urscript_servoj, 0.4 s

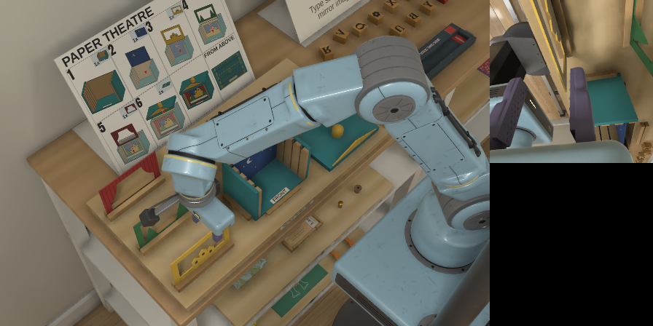R joints -55 28 -5 100 -13 62 121, 376 393 162, 0 0 -100, 100 0 0, 44. Torso joints 518. Camera -93 724 1156, 41 -39 -82, -69 -72 0
servoj([-0.9612, 0.4883, -0.0955, 1.7377, -0.2315, 1.0747, 2.1186])
rq_move(99)
set_torso([0.518])

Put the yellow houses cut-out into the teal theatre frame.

servoj([-0.9765, 0.5016, -0.0935, 1.8031, -0.1982, 0.9799, 2.1586])
rq_move(159)
